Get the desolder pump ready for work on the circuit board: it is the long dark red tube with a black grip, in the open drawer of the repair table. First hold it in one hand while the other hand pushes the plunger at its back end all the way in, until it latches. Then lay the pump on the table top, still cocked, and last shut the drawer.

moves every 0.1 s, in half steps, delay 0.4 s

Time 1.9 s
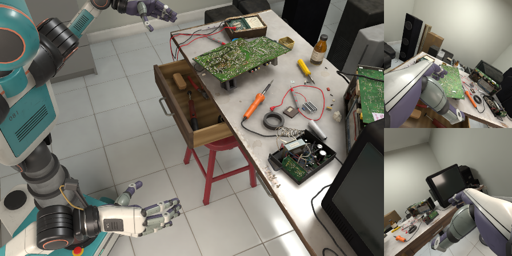C548 R476664350558533574581481445093t515490622i521603619m504605623r487605619l472601598e364704321 L473650512566541437431500428093t515510622i521397619m504395623r487394619l472398598e365685504

hold
Rt507504501i500503499m500501500
Rt534523501i501509496m500510498r500504498
Rt556553489i503523487m500522492r498514493l497504497
Rt552579469i505530479m500531485r497523486l494509493
R500500500t516587455i504526478m501530481r496529478l491515487
R498500499t489566461i503515485m501520485r497520483l491515485 L501500498
Rt478537478m500511490r498511490
Rt487513492m500506494r499506494
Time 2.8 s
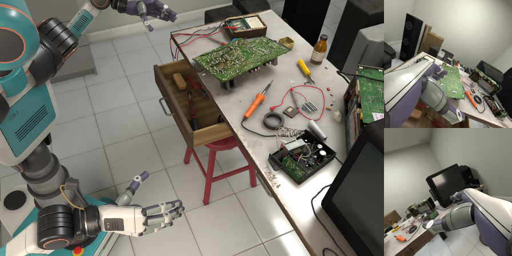C548 R477664350558533574581481445082t560522620i523619612m504620619r487614615l470604597e364704321 L473650513566541437431500428093t515510622i521397619m504395623r487394619l472398598e364685505

R500498500t491505499i500501499m500504496l499502497
Rm500503497 L502502497502502501500t500496500i500503501m500504500r500504500l500502501
Rr500501498 L505508491505504503500t500493500i500506502m500507500r500507500l500505503
R502500501t499501500r500500499 L510520480511508509500t500490500i500509503m500510500r500510500l500507504
Rt501500499i500501499 L517530468517512515500t500489500i500510503m500511500r500511500l500506503
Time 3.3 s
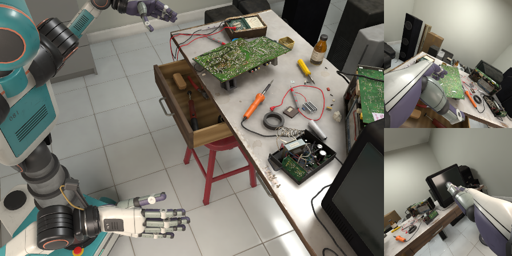C548 R476664350558533574581481445026t559602575i527640593m504647599r483640595l460620581e364704321 L473650512566541437431500428093t515510622i521397619m504395623r487394619l472398598e365685505

Rt499501499 L521536461522516518500t500489500i500511502m500511500r500511500l501507503
Rt498501500 L520538458525520517500t500489500i500511501m500511500r500511500l501508503
Rt501500500 L523540458525520517500t500490500i500511501m500511500r500511500l501509503
R502500501t501500500 L525540459524518519500t500493500i500510500m500511500r500511500l500510503
Rt499500500 L523538458524518519500t500494500i500506500m500505500r500506500l500509502
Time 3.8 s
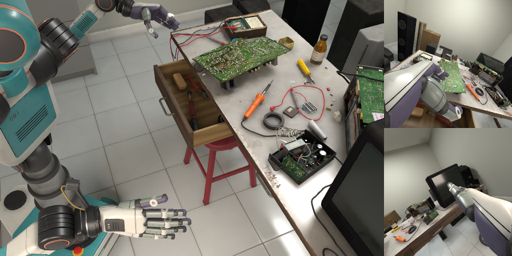C548 R477664350558533574581481445027t557604574i527641592m504650597r483641593l460621580e364704321 L476656507557553437425501434076t515498622i521407622m504407623r488407620l472406602e365683507

Rt499500500 L523538458525518517500t500495500m500505500r500505500l500507502
Rt497501500 L523540458525520517500t500494500i500504500m500504500r500503500l500503501
Rt500500501 L523540458524520519500t500500499i500504500l500502500
Rt499500500 L523538458524518519500t501485496i500513498m500507498l500501500
Rt502499500 L524540456525518517500t500502500i500501500m500501500
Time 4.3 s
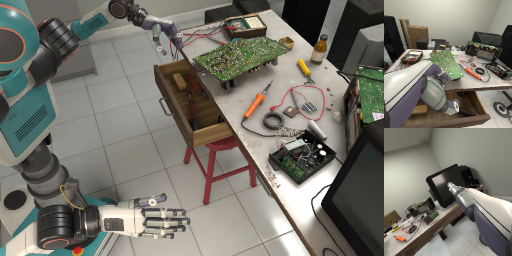C548 R476664350558533574581481445027t557604574i527641591m504650597r483641592l460621580e364704321 L482668495535575443414501449049t515485622i521422623m504421623r488421620l472420607e372675517

L524542456525520517500t500501501i500498500m500499500
Rt499501500 L526544457522520518500t499504502l500501500
L525546459522518518500
L525548459525518517500t500499500
Rt501500500 L526552460525518517500l500499500
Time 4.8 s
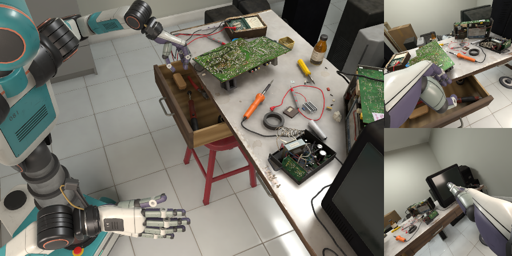C548 R476664350558533574581481445027t557603574i527641591m504650597r483641592l460621580e364704321 L488680484511590459406495465034t516478621i521429622m504427622r488424620l472423607e387666528

R500498500t501500500 L527556463524518519500e607434508
L525566473522518518500e600434500
R501500498t498500500 L527578486520516514500l500501500e590440491
R498500499t499500500 L522568495514514511500l500501500
L514546499510508506500
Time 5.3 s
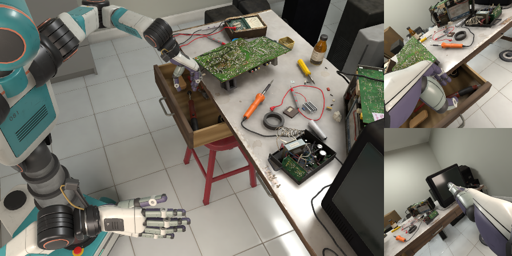C548 R476664350558533574581481445027t557604574i527641591m504650597r483641592l460621580e364704321 L494695473489597480403485480040t515480622i521425623m504425623r488424620l472423607e411653534

L509524501505504503500l500499500
L502508501
hold
hold
L499498502
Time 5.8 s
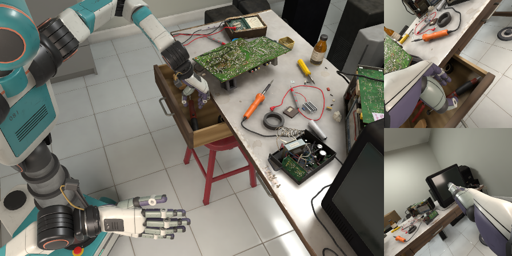C548 R477664350558533574581481445027t555604574i527641591m504650597r483641592l460621580e364704321 L499711471476597497404476489040t515480622i521425623m504425623r488424620l472423607e434638532

hold
L500502500
L504510498
R500498500 L505520496501500503500
L509536493500500504500
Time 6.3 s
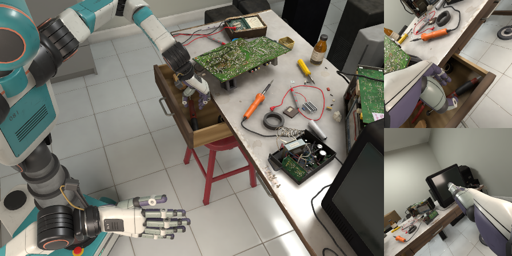C548 R477664350558533574581481445027t556604574i527641591m504650597r483641592l460621580e364704321 L499712471476597497404476489040t515480622i521425623m504425623r488424620l472422607e435638531

R502500501 L512552491500500504500
L508560495
L503562499500498500500e560464466
L502558501e560464462
R500500500 L500548500e550474463
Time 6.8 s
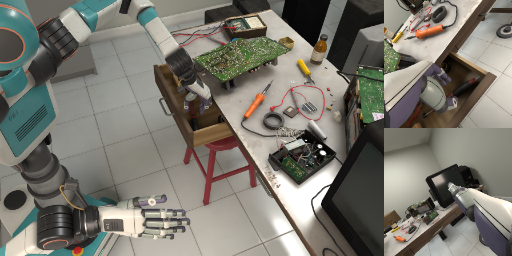C548 R477664350558533574581481445027t556604574i527641591m504650597r483641592l460621580e364704321 L501718470473596497404473490040t515480622i521425623m504425623r488424620l472422607e440634529

L498534499e535486472
L501522498e528490477
L501514498e519492484
L500508500e511496490
L499504502e505496496
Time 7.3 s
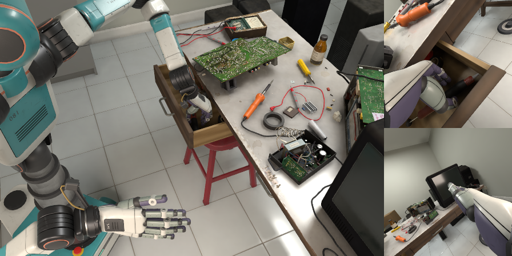C548 R477664350558533574581481445027t556604574i527641591m504650597r483641592l460621580e364704321 L502733470473596497404473489040t515480622i521425623m504425623r488424620l472422607e456625520

hold
hold
hold
L499502497499500497500t500498500i500500501m500501501r500503500l500502500
L504502489500498496500t500496499i499500500m500500501
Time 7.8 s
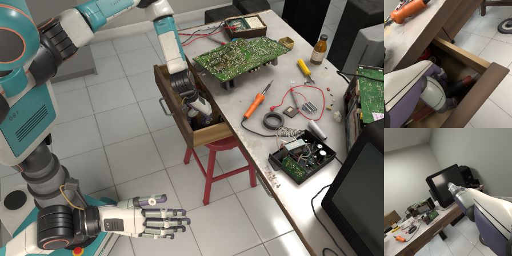C548 R477664350558533574581481445027t556604574i527641591m504650597r483641592l460621580e364704321 L502737469473596497404473489039t515480622i521426623m504426622r488424620l472422607e461623515

L506500483501498491500t501489498i500504500m500502500
L509500477502498489500t500499500i500500499m500499500e516504484
L509502477502498489500t500502501i501500500e522500478
L510502480501498491500t499502501i500501500m500501500r500503500l500503501e523496477
L509500482501498491500t500498499i500500501m500501500e520498479
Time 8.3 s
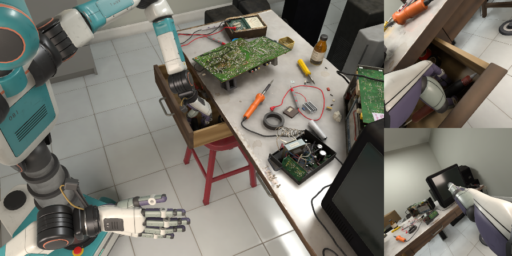C548 R476664350558533574581481445027t556604574i527641591m504650597r483641592l460621580e364704321 L503737468476597497404476488035t515477622i521427623m504427623r488426620l472424607e461624515

L508500484501498494500t501486496i500506499m500503499e521496477
L504502486500498496500t502476492i500511498m500506499e520494479
R500500500e502502501 L504502489500498496500t502479493i500512497m500507498e515496483
Lt499510503i500497501m500500501
Lt500513504i500495501m500498501
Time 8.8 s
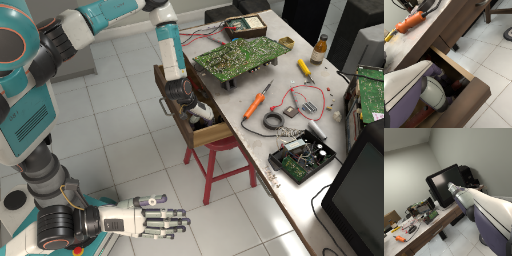C548 R477664350558533574581481445027t556604574i527641591m504650597r483641592l460621580e364704321 L506737462485599498402485486032t515475621i521428623m504428623r488429620l472427608e466624510

Lt500515504i500495501m500498501
L500500500t500503501i500500501m500500501r500503500l500499500
Lt500494500i500505500m500504501r500506500l500502500
Li500507499m500504500r500506500
L499500502t500493500i500509499m500506500r500506500l500503500
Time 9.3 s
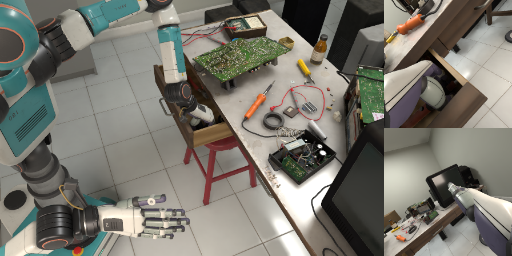C548 R476664350558533574581481445027t556604574i527641591m504650597r483641592l460621580e364704321 L506738460488599498402487485028t515473622i521430623m504431622r488430620l472427608e470623506

Lt500494500m500506500r500506500l500504500
Lt500500499m500505500r500501500
Lt500497499i500498501m500501500r500502499l500504500
Lt501484494i500504499m500503498r500504499l501507500
Lt503472489i499511497m500505497r500504499l501508500
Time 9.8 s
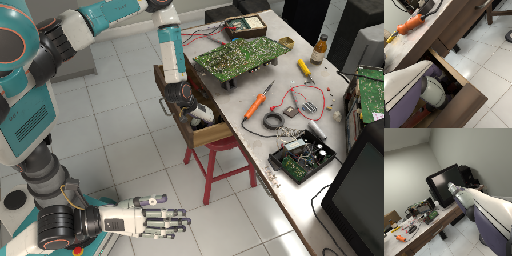C548 R477664350558533574581481445027t556604574i527641591m504650597r483641592l460621580e364704321 L506738461487599498402487485019t515470623i521438623m504436623r488436620l472430608e469623506

Lt504466484i499517495m500509496r501505498
Lt503469485m501510496r501507498
Lt501472486i499518494m501511495
Lm501511496l500501500
hold
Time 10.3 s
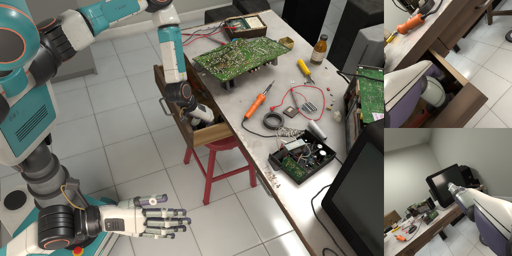C548 R477664350558533574581481445027t556604574i527641591m504650597r483641592l460621580e364704321 L506738461487599498402487485014t516467621i521439623m504437623r487437620l473439608e469623506

Lt500471485
hold
hold
Lt499471486r501507498
hold
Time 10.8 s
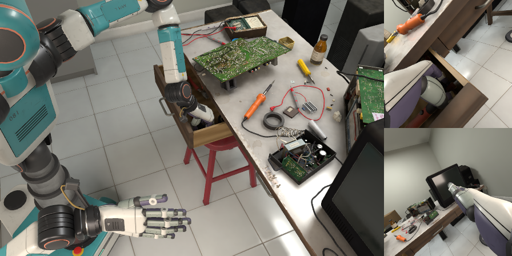C548 R477664350558533574581481445027t556604574i527641591m504650597r483641592l460621580e364704321 L506738461487599498402487485011t518465621i520440622m504439623r487439620l473441608e469623506

hold
L498498499t498471486
hold
hold
hold
R497498501 L499490502t497471486e501488498
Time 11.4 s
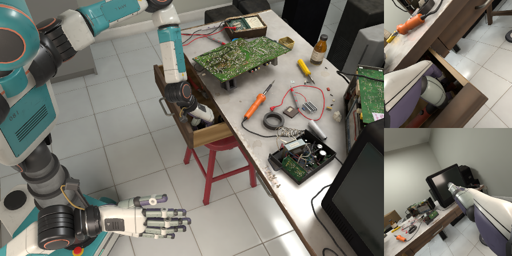C548 R477664350558533574581481445027t556604574i527641591m504650597r483641592l460621580e364704321 L506738461487599498402487485011t518465622i519440622m504439623r487439620l473441608e469623506

L498480503e496482502
L499462502e485474517
Re496496502 L499440506e473466526
L500418504e464454529
L497406501e454452533
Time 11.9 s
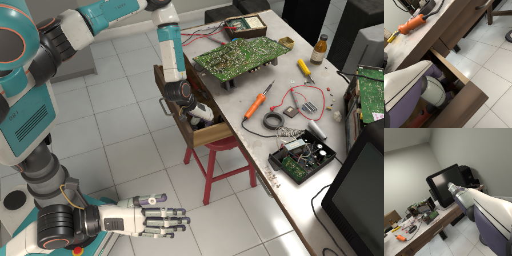C548 R477664350558533574581481445027t556604574i527641591m504650597r483641592l460621580e364704321 L506736461488599498402487485011t517466622i519441622m504439623r487439620l473441608e469622507

L496400500502504501500t497471486i501516495r501508497e455442524
L493398496501510503500e460424509
L489392491502520504500e464402490
L484394488507530504500t497470485i499513496e463386473
L481398481508540507500e462376454
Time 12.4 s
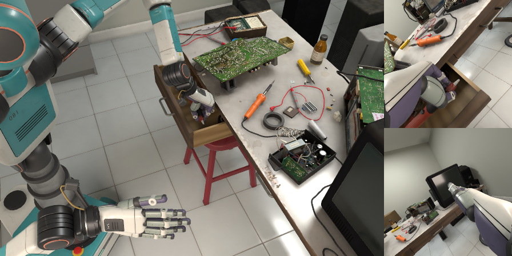C548 R477665350558533574581481445027t556604574i527641591m504650597r483641592l460621580e364704322 L506716462488599498402487485011t517466622i519441622m504439623r487438620l473441608e461612514

L480406479507550509500
L480420479508556510500e459414459
R502500501 L481440481508560510500e466460487
R509502508501498503500 L484458484507562511500e477492507
R517502517502494504500 L483470485509560512500
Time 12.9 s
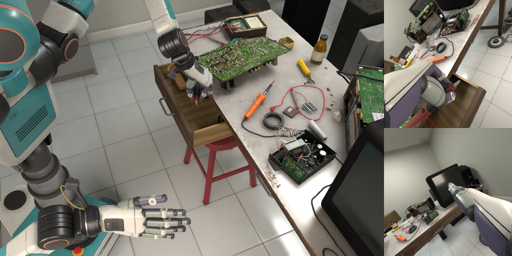C548 R477664350558533574581481445027t556604574i527641591m504650597r483641592l460621580e364705321 L502688458484599505402483512011t516467622i521442622m504439623r488438620l473441608e449586510

R533504531507490509500 L481478484509562512500
R548506545509486512500 L483482485509562512500
R555508552508482514500 L484486488510562511500
R558510551508482514500 L486488489511562509500
R557510553510482515500 L485488491510560506500e521520501
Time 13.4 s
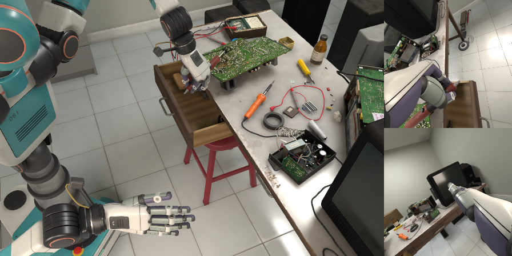C548 R479665353555533577583484447027t556604574i527641591m504650597r483641592l460621580e367705321 L497675454482596523425472560011t515467622i521442622m504439623r488438620l473441608e441575508

R557510553509482517500 L486492492511560504500e520512493
R559510554510484515500 L488494493512562503500e521510492
R558510556510484515500 L490496494511562502500e520506491
R556508555508482514500 L489496496509560501500
R555510552508482514500e564464501 L490498497510560499500
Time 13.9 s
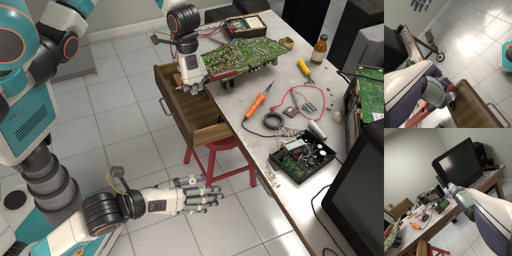C548 R494668367536533587592500462027t556604574i527641591m504650597r483641592l460621580e386702323 L493671451493592539473460588011t515467622i521442622m504439623r488438620l473441608e445585513

R552510552508484514500e559454487 L491500495511560497500
R549508550509486512500e558450486 L491500495511560497500
R547508549509486512500e556450492 L489502498511560497500
R545508550506488513500e557450502 L491502499512560496500
R541506552506488513500e552460522 L493500500510560495500
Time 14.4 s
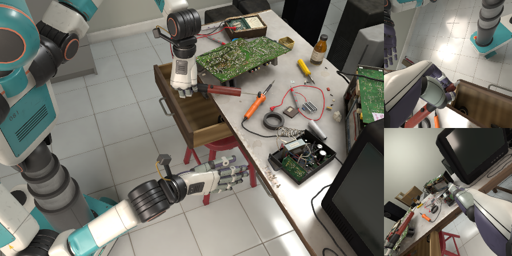C548 R510671383516528595596517479027t556604574i527641591m504650597r483641592l460621580e406695327 L491670450518587546525451583011t515467622i521442622m504439623r488438620l473441608e450587511

R536504552507488511500 L493500500509560496500
R526504553507490509500 L495502501508552498500
R516502551503492507500 L495502501508542498500
R508498537502496504500 L496500500504528498500
R504498524501498503500 L496498500501516498500
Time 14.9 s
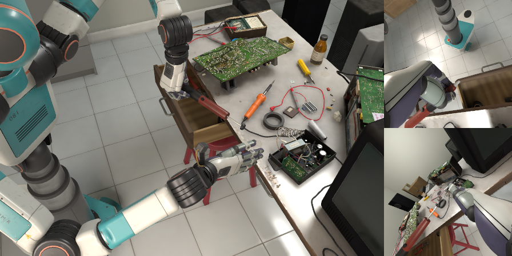C548 R522673397499522598595530494027t556604574i527641591m504650597r483641592l460621580e422682328 L490671449546581536563442551011t515467622i521442622m504439623r488438620l473441608e453586508

R501500510 L498498499501508498500
R499498502500500500500
R498498499
Lt497470485i500511496m500509496r501510496
hold
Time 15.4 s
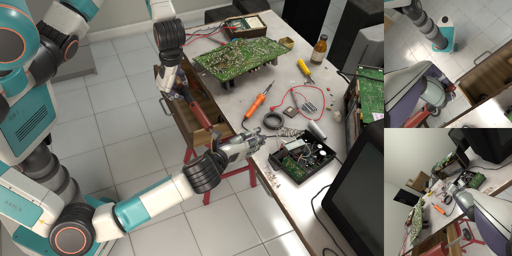C548 R525673408493519598594535500027t556604574i527641591m504650597r483641592l460621580e429678336 L489671449556579525574439527011t515467622i521443622m504439623r488438620l473441608e453587508

hold
R492504505502502501500 Lt498467483i499513496m501510496
R483508509505506503500 Lt499464482i499515495m501513495l500501500
R472512516507512504500 Ll500503500
R463514522509514505500
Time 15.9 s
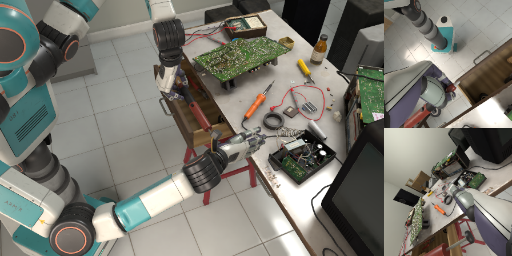C548 R525673408493519598594534500027t556604574i527641591m504650597r483641592l460621580e429678336 L490671449556579525574439526011t515467622i521443622m504439623r488437620l473441608e453586508

R467508527507510504500
R477500531
R483498532
R483498532
R484496535 Lt499463481
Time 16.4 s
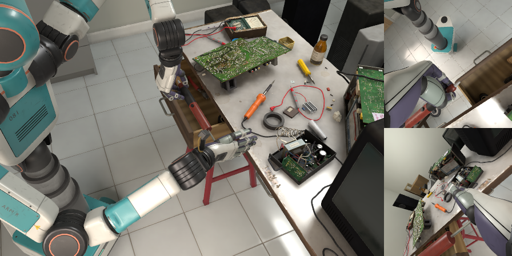C548 R519676412501513599592538494027t556604574i527641591m504650597r483641592l460621580e424684335 L489671449556579525574439527011t515467622i522444622m504440623r488438620l472443607e453586508

R485496533 L501498498
R486496531
R487496529
R488496528
R490496524e497510517
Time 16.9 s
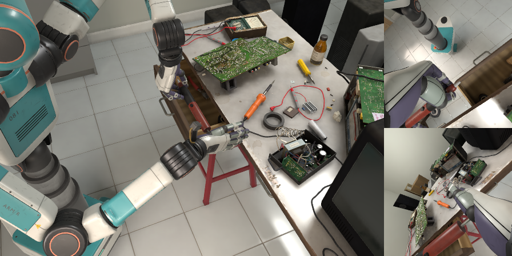C548 R515675419501513599592538494027t556604574i527641591m504650597r483641592l460621580e422687337 L489671449556579525575439526010t515467623i522444621m505440623r488438620l473444607e453587508

R491498518
R493498515
Li498512496l500501500
hold
hold
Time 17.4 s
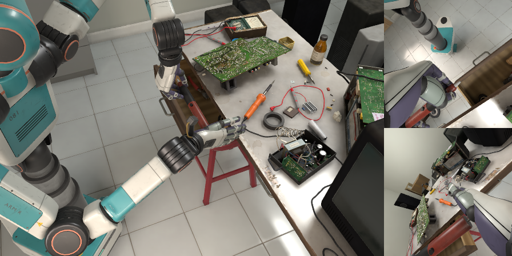C548 R513675423501513599592538495027t556604574i527641591m504650597r483641592l460621580e422688339 L489671450556579525575439526010t515467623i522444621m505440623r488438620l473444607e453587508

R491498518
R490496524
R487496529
R486496531
R486498531
R487498529
R488498528
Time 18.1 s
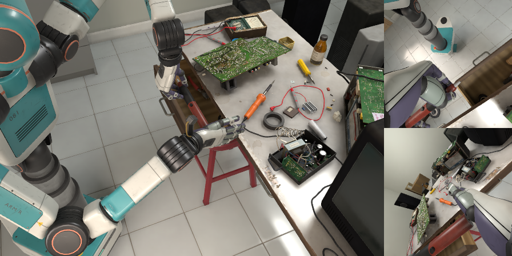C548 R513675424500513599592538495027t556604574i527641591m504650597r483641592l460621580e422688340 L489671450556579525575439526010t515467623i521444621m505440623r488438620l473444607e453587508

R488496528 Lt505461478i499517493r500505498l500502500
hold
R492498521
R495498513
R498500503
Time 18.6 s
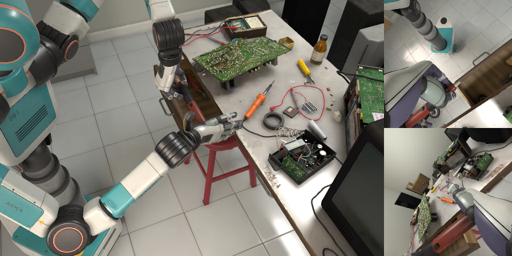C548 R511675427500513599592538495027t556604574i527641591m504650597r483641592l460621580e422689341 L489671450556579525575439526010t515467623i521444621m505440623r488438620l473444607e453587509

R507502488
R514502473
R520504458
R523502451
R519500457 Lt503464480i503519493l500501500
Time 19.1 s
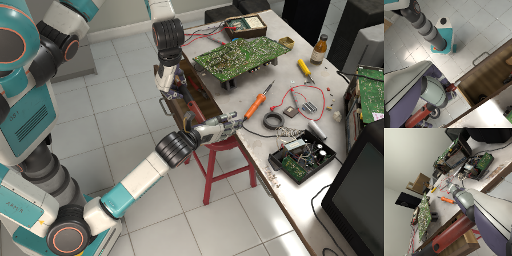C548 R511675426500513599592538495027t556604574i527641591m504650597r483641592l460621580e422688341 L489671450556579525575439525010t517467622i517444621m505440623r488438619l473444607e453587509

R513500471
R507502485
hold
hold
hold
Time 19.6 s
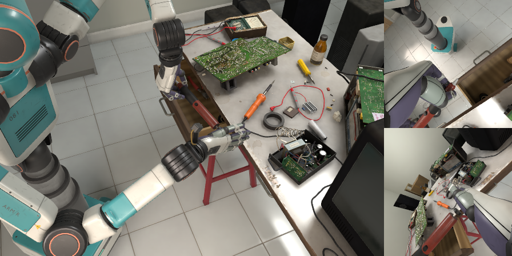C548 R516675416501513599592538494027t556604574i527641591m504650597r483641592l460621580e422686336 L490671449556579525574439526009t518465622i516443621m504440623r487439619l473446607e453587508

hold
R500498493 L504498500497494501500
R500496481 L510498503495488501500
R500494465 L517498506491478499500
R500492453 L528498508487468499500
R490490447 L536498510481458500500
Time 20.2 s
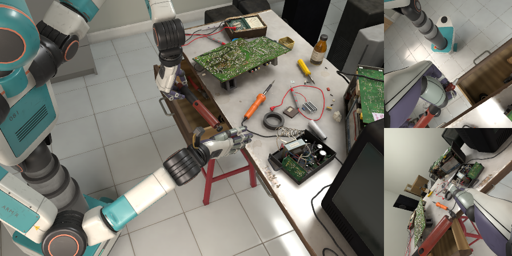C548 R517676414501513599592538494027t556604574i527641591m504650597r483641592l460621580e422686336 L490671449556579525574439527009t518465622i517442621m504440623r487439619l473446607e453587508

R479490450e479492450 L542498511478450501500
R465490458e471494448 L544496512478446498500t501464480i503520492m500513494r500503499l500499500
R455490466e464504455 L544496512478446498500
R451492473e461510465 L546500513477446500500e491522518
R452492478e462508470 L545502515477446500500
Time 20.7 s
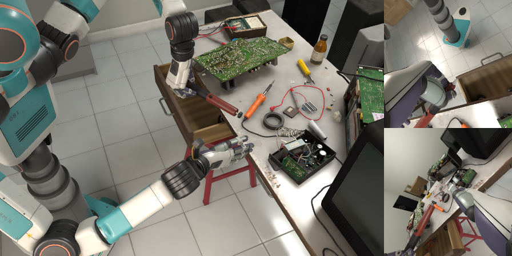C548 R516674403501513599592538494027t556604574i527641591m504650597r483641592l460621580e420685329 L497671451547583530562445555009t518465622i517442621m504440623r487439619l473446607e452591512

R463494485e471506478 L545502515478446498500
R478498487e481504484 L547506512478446498500
R491498492 L548508513478448498500
L546508513477448500500t502463479i493518492r501504499l500501500
L545508515477446500500
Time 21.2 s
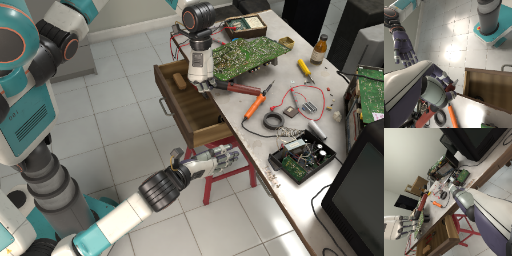C548 R504672395502513599592538494027t556604574i527641591m504650597r483641592l460621580e411686318 L509671455530590532523461589008t517466622i526445621m503440623r487438619l473445607e450597517

L544510517478448498500t503463479i494520491
L536508514482454499500
L528506512485462498500
L520504510489474498500t503464480i499520492m502513494e497496501
L513502505494486499500e502494497
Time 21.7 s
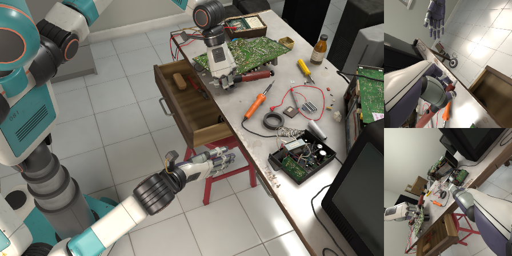C548 R502672394501513599592538494027t556604574i527641591m504650597r483641592l460621580e408686316 L521674459515596523475482595009t517466622i524445621m503440623r488439619l473446607e449604520

L506498501498494499500
hold
hold
hold
hold
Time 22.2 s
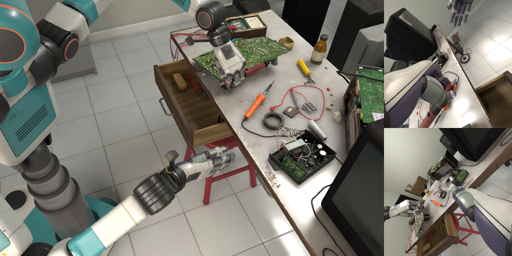C548 R502672394501513599592538494027t556604574i527641591m504650597r483641592l460621580e408686316 L527676461510598515450492586009t517465622i520443622m504440623r488440619l473446607e449605521

hold
hold
R497496501 L497498501
hold
hold
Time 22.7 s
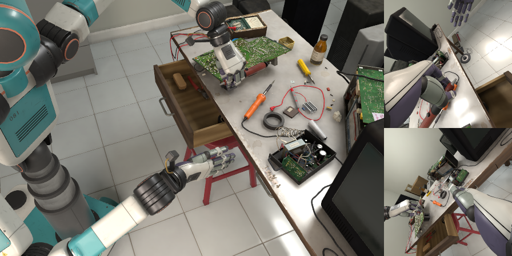C548 R502672394501513599592538494027t556604574i527641591m504650597r483641592l460621580e408686316 L528676461510598515450492586009t517465622i520443622m504440623r488440619l473446607e449605521

hold
L501508503
R500500500 L504520505500498496500
L508536507502498492500
L508550507502498492500
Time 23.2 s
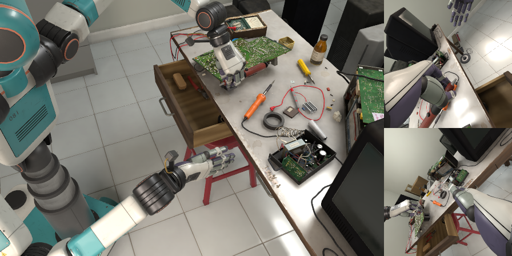C548 R502672394501513599592538494027t556604574i527641591m504650597r483641592l460621580e408686316 L527676461510598515450492586009t517465622i520443622m504440623r488440619l473446607e449605521

L509558508501500491500
L512560512502500489500
L512556512502498492500
L513550510500498496500
L513544510499498497500
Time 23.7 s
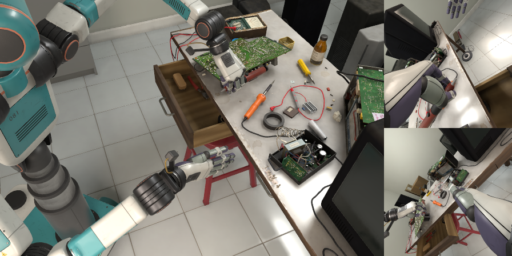C548 R502672394501513599592538494027t556604574i527641591m504650597r483641592l460621580e408686316 L529684462514598516449493586009t517465622i520443622m504440623r488440619l473446607e450607520

L510538511
L508530507
L502524504
L501518503
L502516501
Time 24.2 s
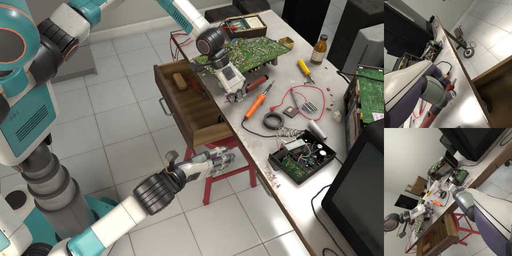C548 R502672394501513599592538494027t556604574i527641591m504650597r483641592l460621580e408686316 L533700465518597517447495585009t517465622i520443622m504440623r488440619l473446607e455611519

L502512501
L502510501
Lt504465480i500521491
Lt503472487i499516494m501510496r500502500
Lt501490497i501505499m500503499r500501500
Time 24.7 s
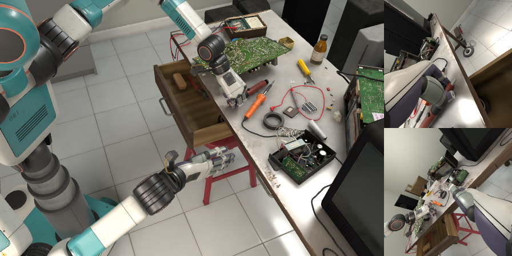C548 R502672394501513599592538494027t556604574i527641591m504650597r483641592l460621580e408686316 L534707466519597517447495585009t517465622i520443622m504440623r488440619l473446607e457614517

L501500498t500501500i503500500m500499500r500499500
Li502499500m499498500r500498500l500499500
Lt499500500m500498500r500498500l500498500
Lt500500499i500499500m500498500r500498500
Lt500502500i500497501m500497500r500496500l500496500
